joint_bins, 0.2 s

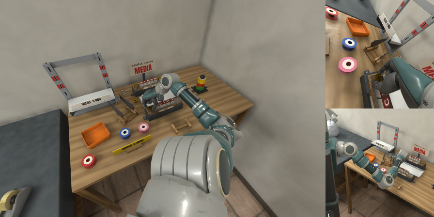R joints -31 44 53 95 74 -72 -36, 316 -572 878, 1 1 -100, 100 6 1, 9, tips 16 30 124, 16 66 125, 6 43 68, -10 41 61, -21 40 55. Torso joints 723. Base. Head -72 47. Camera 76 -82 1445, 22 -65 -73, -95 -32 0

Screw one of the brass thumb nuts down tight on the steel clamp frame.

127 126 128 133 119 131 142 0 128 128 128 128 128 128 128 128 126 128 128 127 128 129 127 128 128 128 128 128 128
